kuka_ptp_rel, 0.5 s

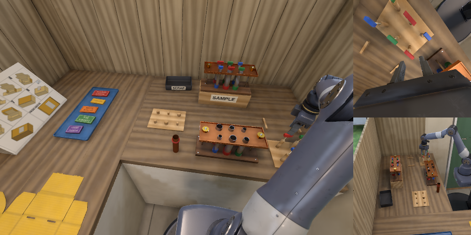R joints 31 41 68 0 71 -93, 511 -267 165, 0 0 -100, -89 46 1, 39. Torso joints 518. Base. Camera 19 166 702, 66 11 -74, 17 -99 0

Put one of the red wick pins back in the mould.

PTP_REL {A1 0.58, A2 3.76, A3 0.65, A4 -0.20, A5 -4.42, A6 -26.25}
